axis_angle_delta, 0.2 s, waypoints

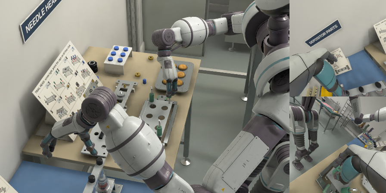R 417 -251 122, 3 -1 -100, -18 98 -2, 11, tips 21 41 153, 33 73 154, 9 74 154. L 728 367 361, 0 0 -100, -100 0 0, 119, tips 21 14 152, 30 -130 154, 6 -130 154. Base. Camera 404 1269 1349, 7 -77 -64, -100 -7 -3

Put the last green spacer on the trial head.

right position: 0.0 0.0 -0.4; rotation: 0.34 0.36 -0.87 0.7; gripper: 0.0; thumb: 0.1 0.8 -0.2; index: 0.0 -0.3 -0.1; middle: 0.0 -0.3 -0.1
left position: 0.0 0.0 0.0
base: -0.1 0.0 0.0
